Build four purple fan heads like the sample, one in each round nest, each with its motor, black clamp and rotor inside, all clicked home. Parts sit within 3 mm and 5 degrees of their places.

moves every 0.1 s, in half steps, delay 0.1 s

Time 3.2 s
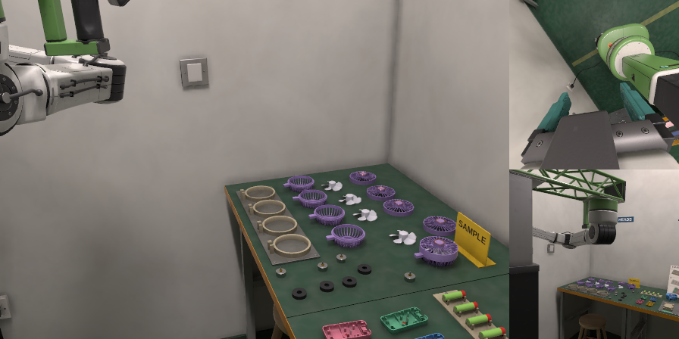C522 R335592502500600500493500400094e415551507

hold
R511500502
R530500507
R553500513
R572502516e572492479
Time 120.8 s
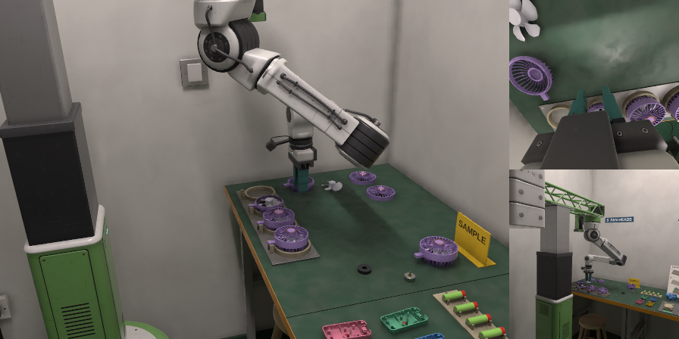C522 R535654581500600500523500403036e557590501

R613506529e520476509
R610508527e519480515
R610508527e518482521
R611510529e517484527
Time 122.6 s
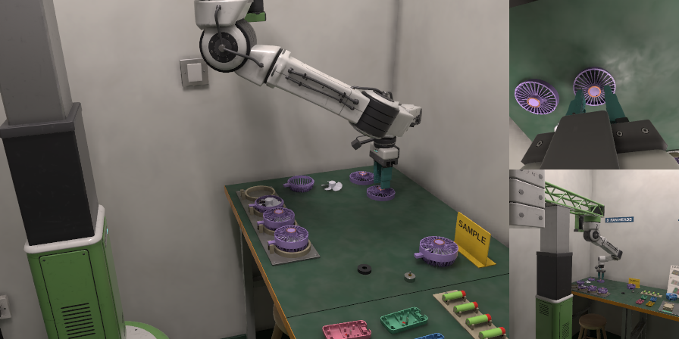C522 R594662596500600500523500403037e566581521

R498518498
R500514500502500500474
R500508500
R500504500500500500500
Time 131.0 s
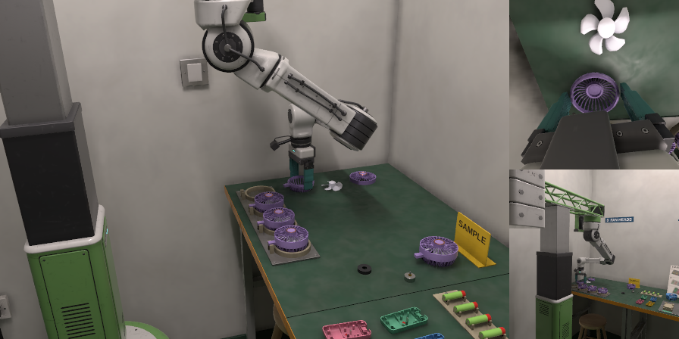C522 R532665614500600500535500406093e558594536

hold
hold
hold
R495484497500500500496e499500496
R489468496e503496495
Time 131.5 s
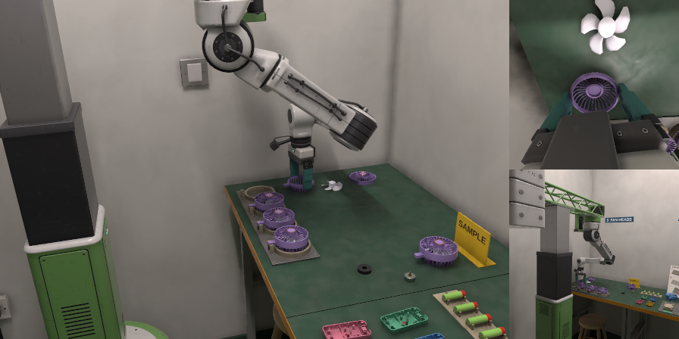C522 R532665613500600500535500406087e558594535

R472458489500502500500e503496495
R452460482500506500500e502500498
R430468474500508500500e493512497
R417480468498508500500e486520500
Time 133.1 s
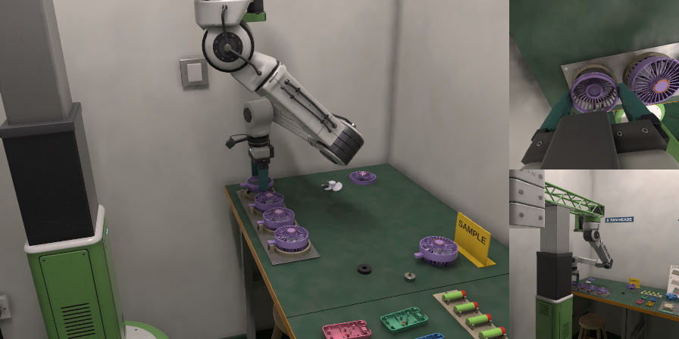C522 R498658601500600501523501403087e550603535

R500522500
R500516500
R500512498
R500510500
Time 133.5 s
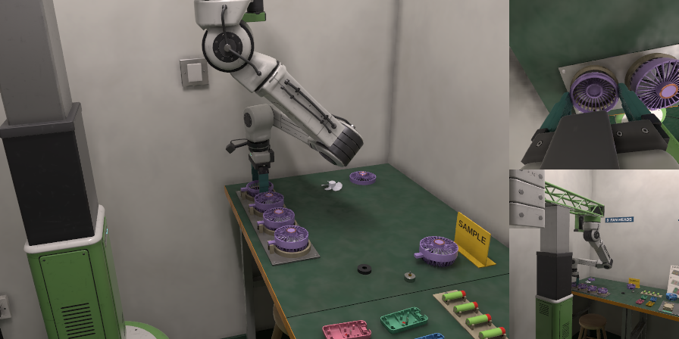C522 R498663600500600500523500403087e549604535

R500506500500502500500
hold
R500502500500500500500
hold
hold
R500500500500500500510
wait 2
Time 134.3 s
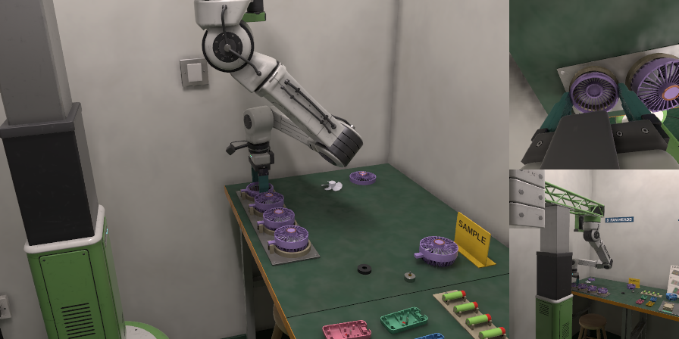C522 R498664600500600500523500403087e549604535

hold
hold
hold
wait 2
R500480500e498502500
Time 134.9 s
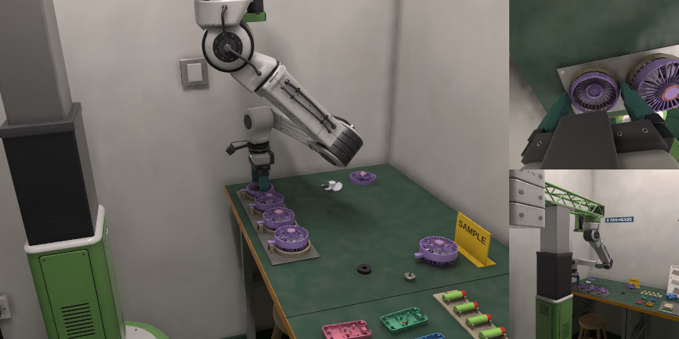C522 R498664600500600500523500403094e549604535

R501460496500500500460e504496499
R513446480500500500460e523478490
R530444460500502500460e547450480
R546452437
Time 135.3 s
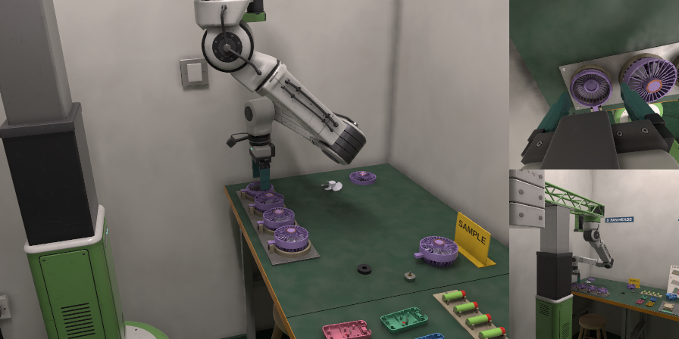C522 R500655598500600500522500403090e551602534

R557466419500502500460
R563478410500504500460
R565486407498504500500e521446378
R565492409e509446375
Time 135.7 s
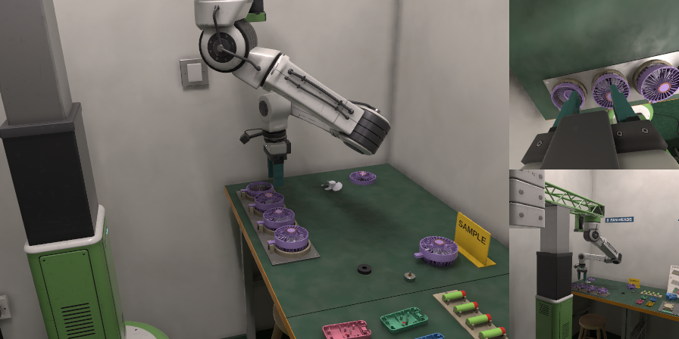C522 R513648578500600501520501402054e562587511

R567498407498502500500e496444371
R567500407500504500500e479444368
R567502407e467442372
R565504407500502500500e464434387
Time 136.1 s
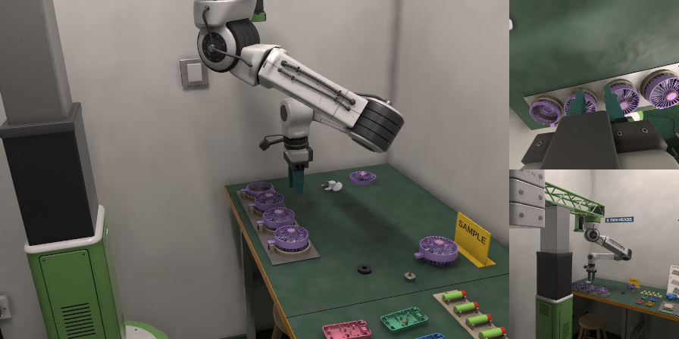C522 R527648559500600501518501402036e558575483

R565508407498502500500e464430399
R567508409498504500500e459430408
R567510409500504500500e455432418
R565510407e451438427
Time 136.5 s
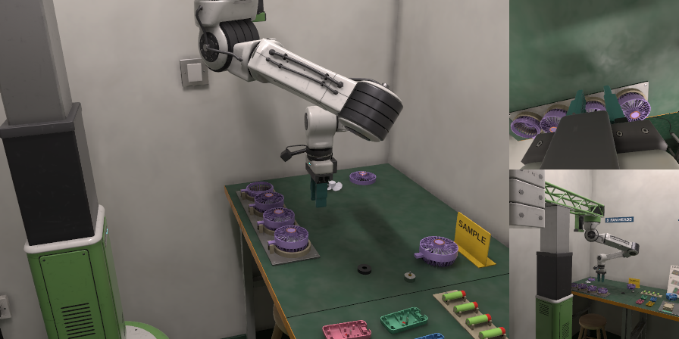C522 R541650540500600500516500401036e549561463

R565512407500502500500e453444439
R565512409500504500500e455452449
R565514409e458460459
R567514409500504498500e461466464
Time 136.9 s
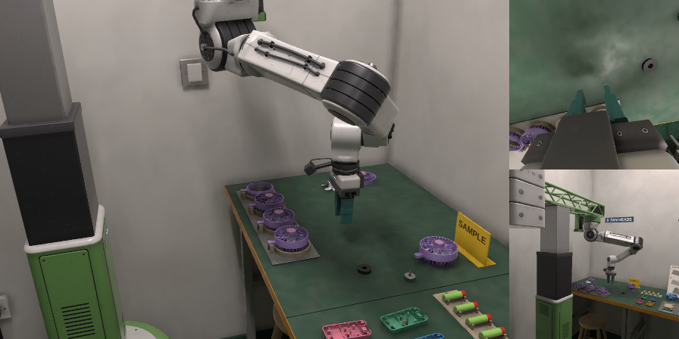C522 R555653520499600500514500401036e540550452

R567516407e467476473
R565516409500502500500e470484477
R565518409500502500500e472492480
R565518409500504500500e477500486
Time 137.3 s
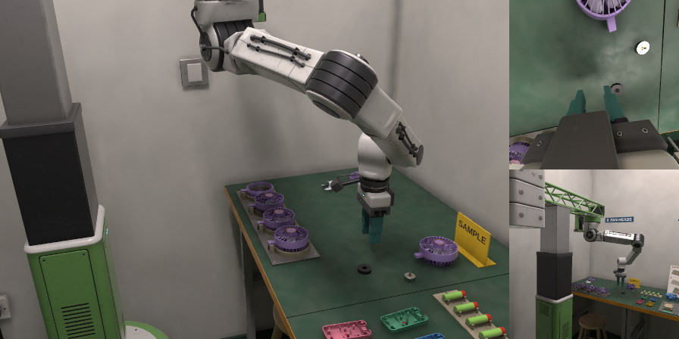C522 R567656503500600500512500401036e534547448

R562520412e482512491
R554520424
R544518439500502498500
R531514458
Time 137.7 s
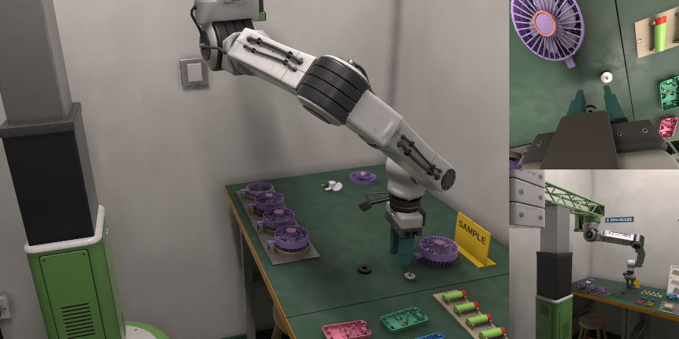C522 R579660486499600500511500401036e530548445

R520510472
hold
R503500495
hold
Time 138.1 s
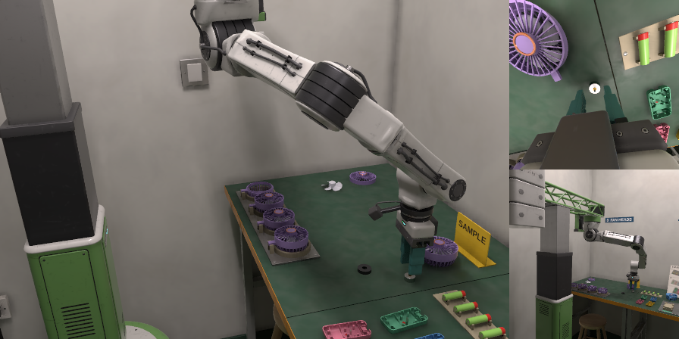C522 R583662481500600500510500400036e530551445

hold
hold
R500512500
R500524500
R500528500
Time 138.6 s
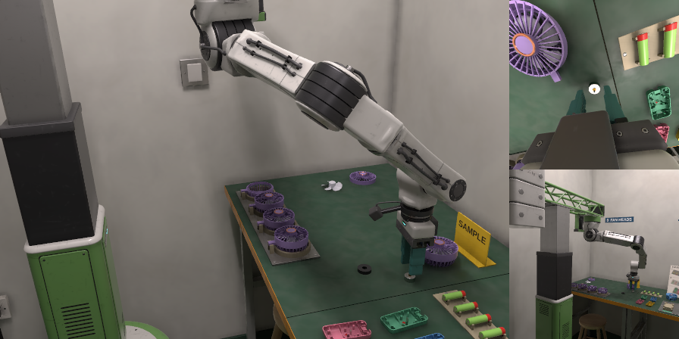C522 R583663481500600500510500400036e530551446

R498524500500500500483
R498516500
R500508500
hold
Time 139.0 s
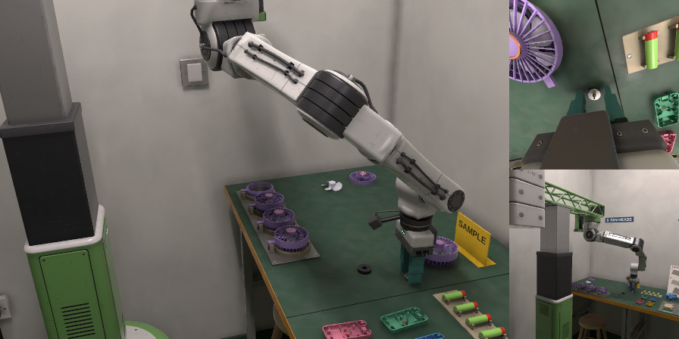C522 R583668481500600500510500400036e530555447

hold
hold
hold
hold
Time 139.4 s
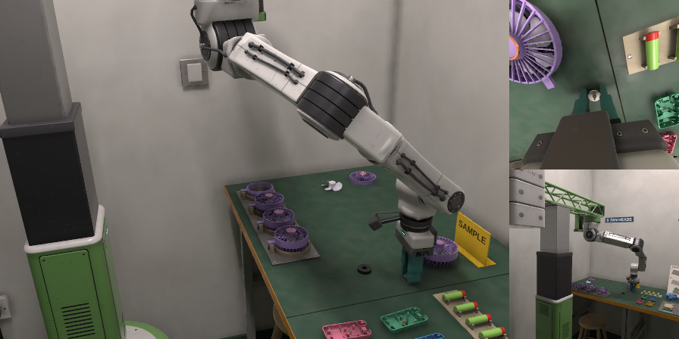C522 R583668481500600500510500400023e531555447

R500498500500500500495
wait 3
R493486509
R483472521
R472466539500498500500
R461466556
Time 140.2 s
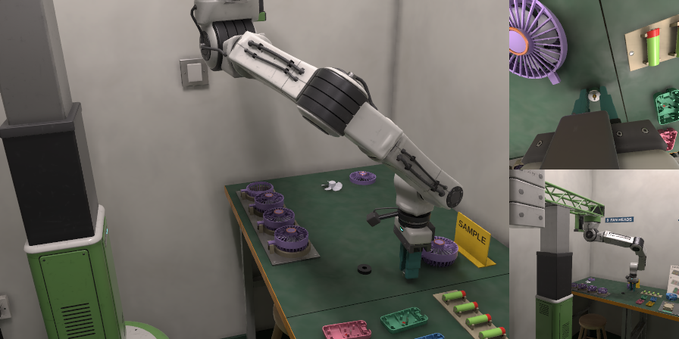C522 R581665484501600500510500400023e531551446

R448470572500498502500e511476502
R439472582500498502500e513484506
R436476588500496500500e518494511
R436478588e525498516
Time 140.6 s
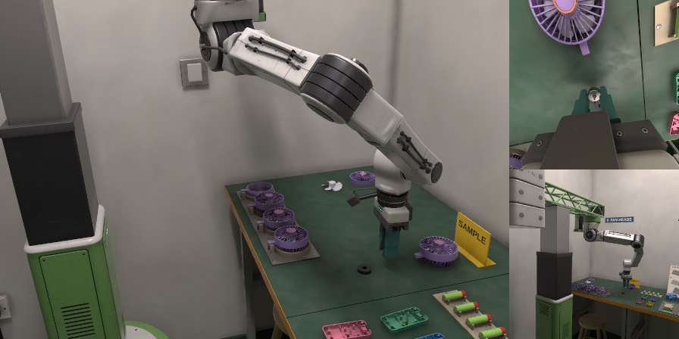C522 R571659497500600500511500401023e532548447

R437482590500498500500e530510521
R436482588500498502500e533518527
R435484591500496502500e536528532
R435486591e539536538
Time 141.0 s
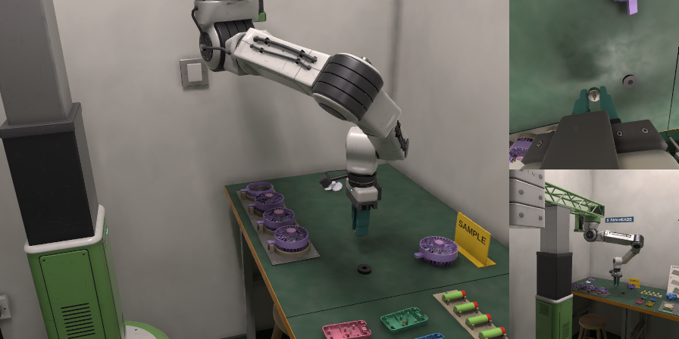C522 R558655516500600500513500401023e538549451

R435490591500498500500e542546545
R436490588500498500500e542554554
R436490588500496500500e544558563
R435492591e545562573
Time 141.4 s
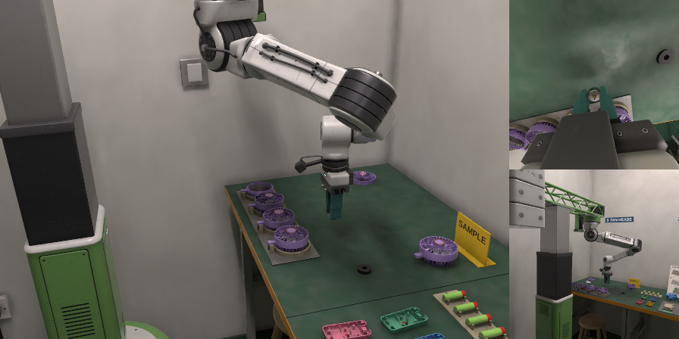C522 R545653535500600500515500401023e547558460

R435494591500496500500e543568586
R435494591e539570593
R435496591500498500500e532572602
R435496591500498500500e523572610
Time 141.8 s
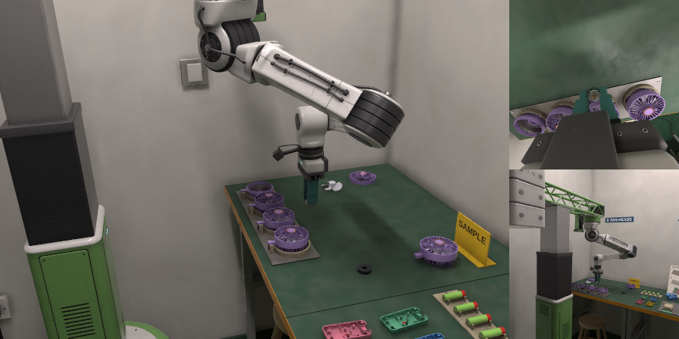C522 R530651556500600500518500402023e557576483

R435498591500496500500e514572615
R437500590e506566617
R437502590502498500500e496562618
R434504589502498500500e486556618
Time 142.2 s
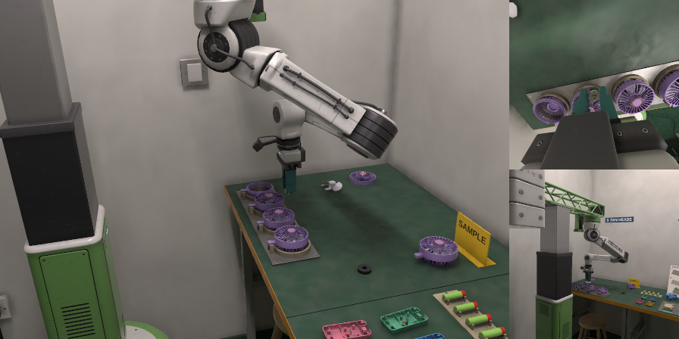C522 R518651573500600500520500402023e559587501

R434508589500496500500e476552618
R438512588e469546611
R446516576e467538591
R457520558502498502500e471528566
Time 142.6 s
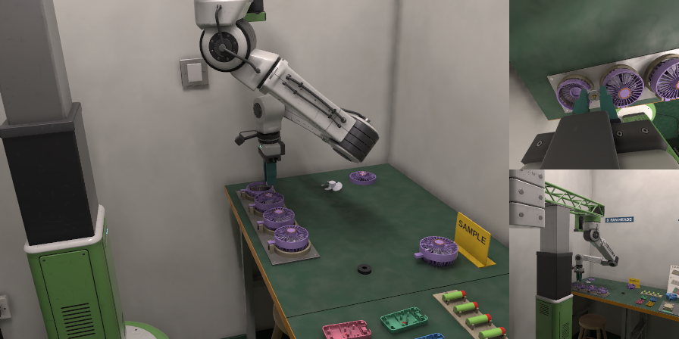C522 R504653591500600499521499402023e555598526

R474520537e480518538
R485518521502498500500e489510518
R493512507
hold
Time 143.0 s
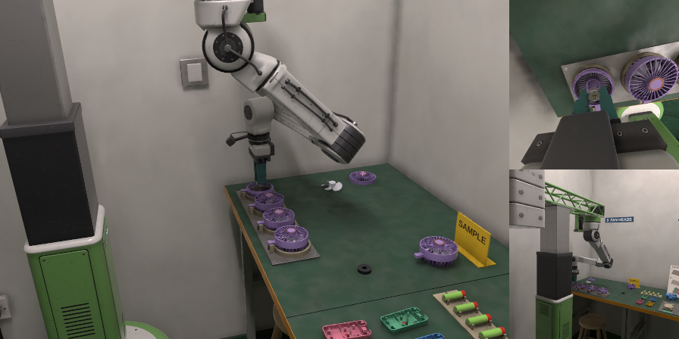C522 R498657600500600500522500403023e550602536

hold
hold
R502514500
R502530500
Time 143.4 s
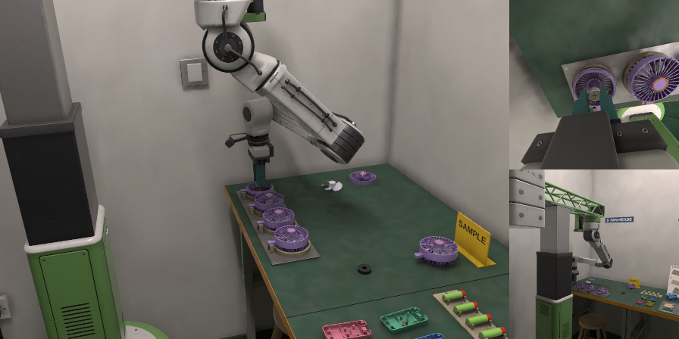C522 R498658600500600500523500403023e550602536

R500532500
R498524500
R500516500
R500514500
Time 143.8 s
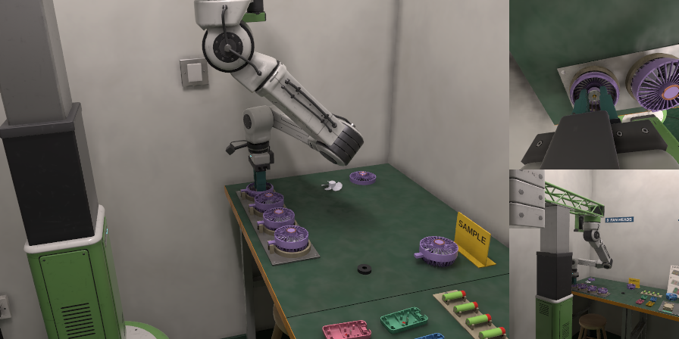C522 R498664601500600500523500403023e550603535

R500512500
R498508498e493506495
R498504498
hold
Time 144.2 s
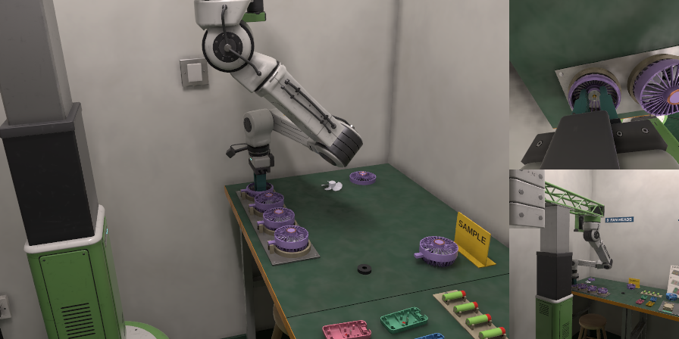C522 R498666600500600500523500403023e549604535

hold
R500500500500500500510
R500500500500500500508
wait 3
R500498500
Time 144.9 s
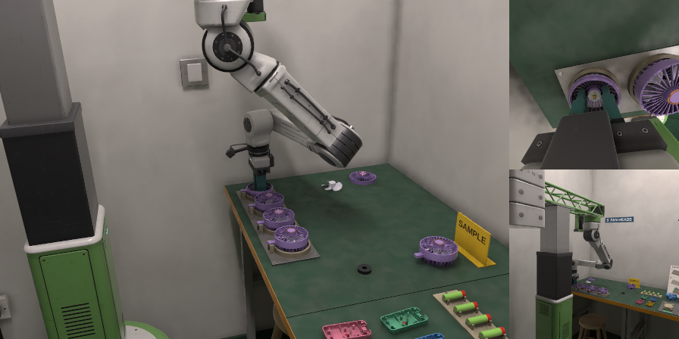C522 R498666600500600500523500403031e549604535

hold
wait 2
R500482500
R502460498500500500512
R507440491
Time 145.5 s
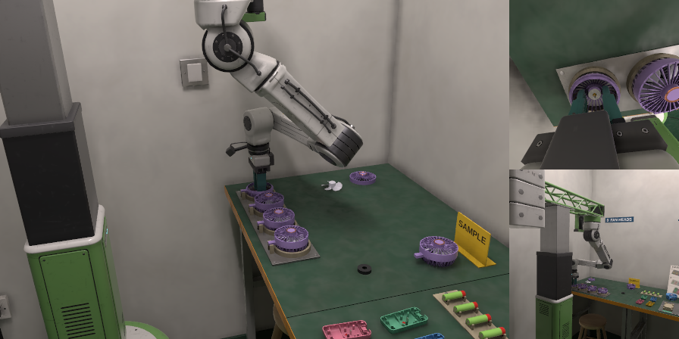C522 R498662600500600500523500403031e550603535

R513432480e532468498
R526434453e546450476
R541444430e549446441
R550460412e539450408
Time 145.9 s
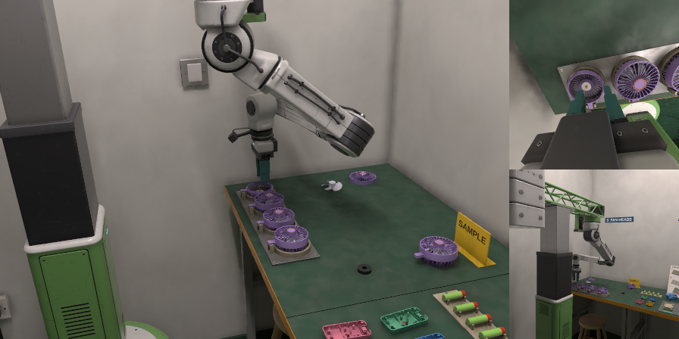C522 R502650594500600501523501403041e556597533

R551476406e529452389
R553488406498500500500e520448381
R554494405e511442374
R554500403e500436372
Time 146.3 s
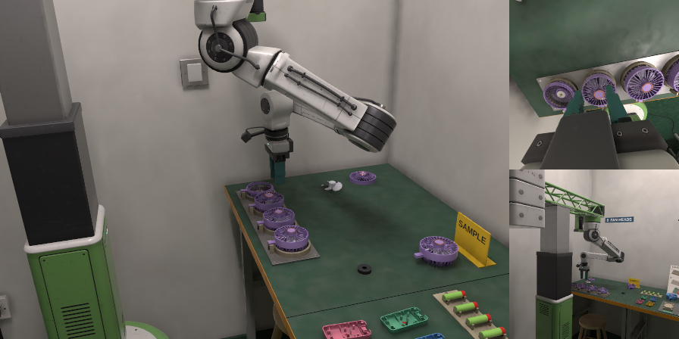C522 R514645572500600500523500403043e563583504

R554504403e481442365
R554508405e467442368
R554512405e460434377
R554514405e459424391
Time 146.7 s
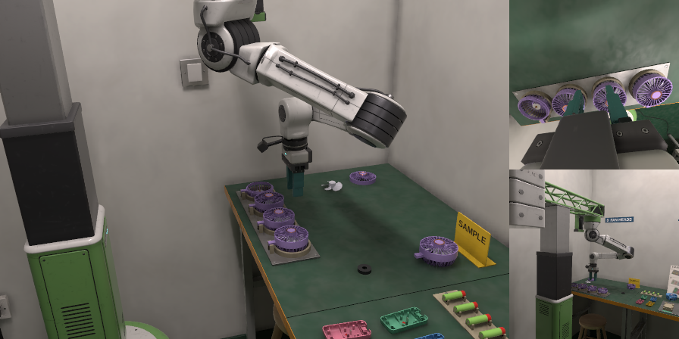C522 R524647554500600500523500403043e559574483

R554516405e456420402
R553518406e455422415
R553518406e450430425
R553520408e451438438
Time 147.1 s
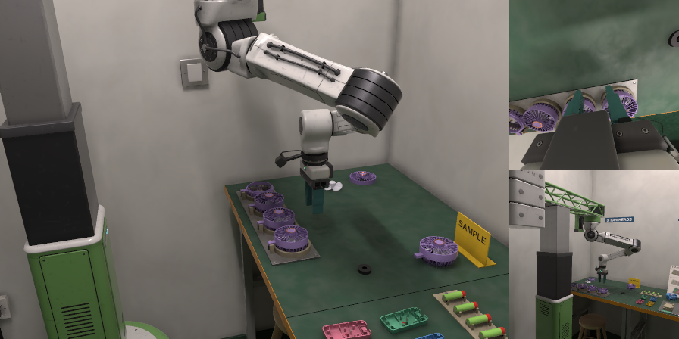C522 R535650534500600500523500403043e550558462

R555522407e455442449
R553524406e459450461
R553524408e448472458
R553526408e429502452
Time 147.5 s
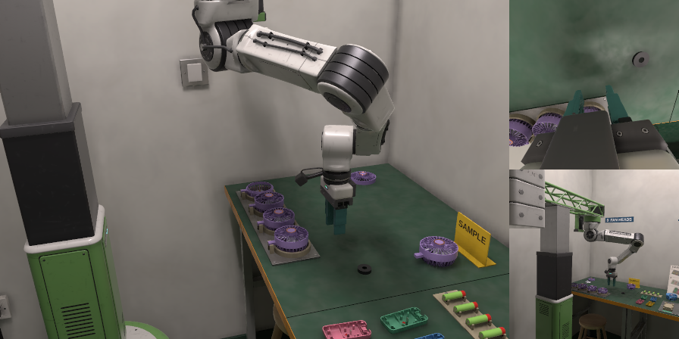C522 R546655514500600500523500403043e540545451

R551528410e439508462
R543526423e464500478
R536522439e484496491
R525518457e491502495
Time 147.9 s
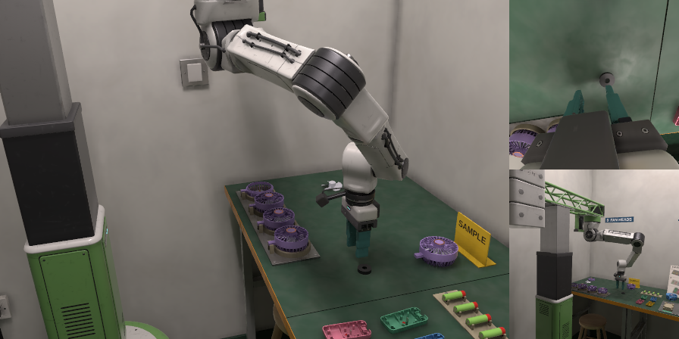C522 R556661497500600500523500403043e529545444

R516514473
R506508489
R501502496
hold
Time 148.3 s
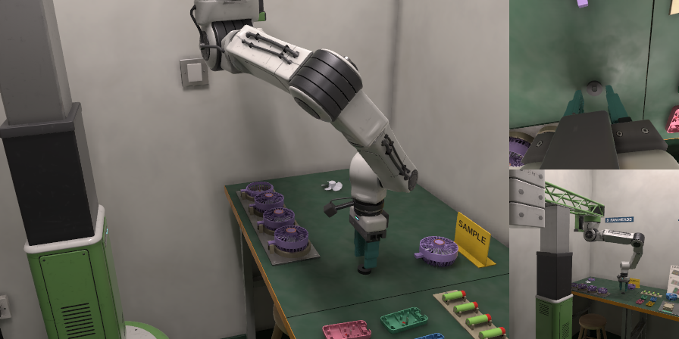C522 R559663492500600500523500403043e527546443

hold
R500512500
R498524500
R498528500
R498522500500500500476
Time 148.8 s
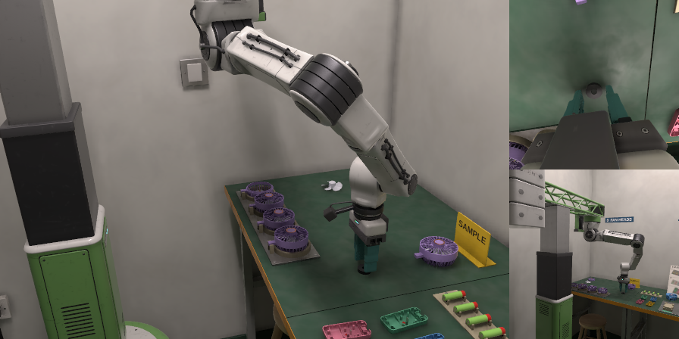C522 R559667492500600500523500403043e528549444

R500514500
R502508500
hold
hold
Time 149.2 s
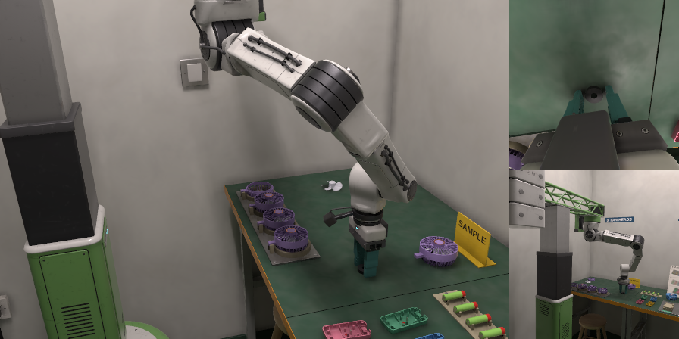C522 R559670492500600500523500403035e528550444

hold
hold
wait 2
R493486509
R488472522e497488496
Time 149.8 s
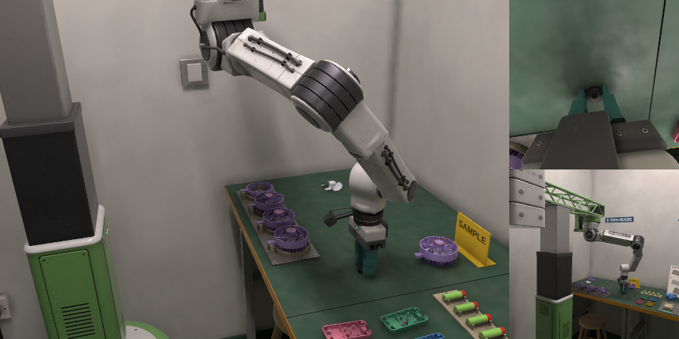C522 R559669492500600500523500403032e528550444

R475468543e484508493
R464470561e485522495
R455472579e503526506
R449472590e521528517
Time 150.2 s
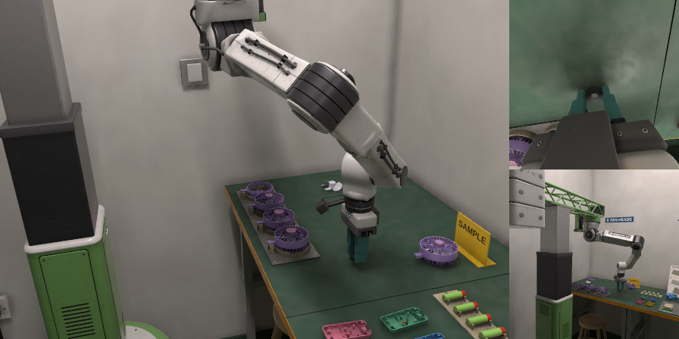C522 R553663502500600500523500403032e526553444

R446476597e533536525
R446478597e538544534
R444480597e540556542
R444480597e543562549
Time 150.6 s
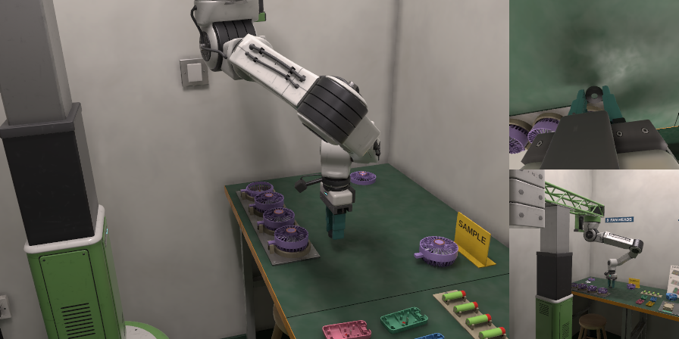C522 R542658522500600500523500403032e534562451

R444482597e545568561
R444482597e545572571
R444484597e543578584
R444488597e552570599
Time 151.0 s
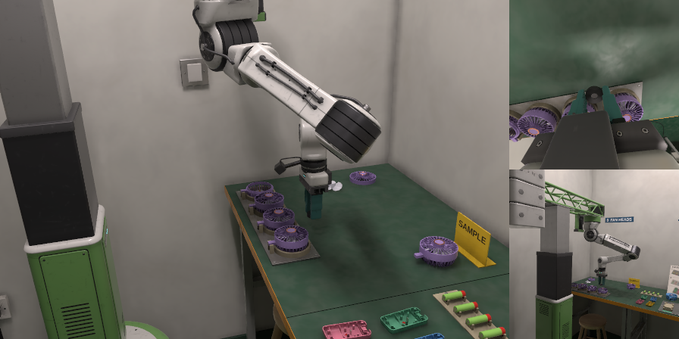C522 R532654540500600500523500403032e541573461

R444488599e548568611
R444490599e533572618
R444492599e515576619
R444494597e508570625
